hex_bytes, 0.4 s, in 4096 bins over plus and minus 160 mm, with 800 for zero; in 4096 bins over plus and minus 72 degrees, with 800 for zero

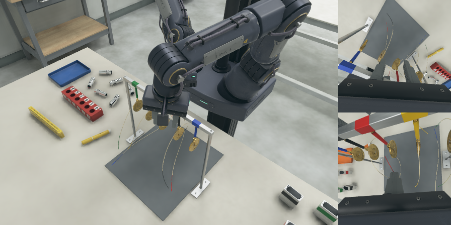R 25 579 585, -6 83 -55, -74 33 58, 0. L -13 518 468, -5 98 18, -98 -8 18, 42. Base. Camera 1654, 0 72 70, 100 0 0

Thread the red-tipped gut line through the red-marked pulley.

8067C381780D859950FFF8008008008008008009EF800800800
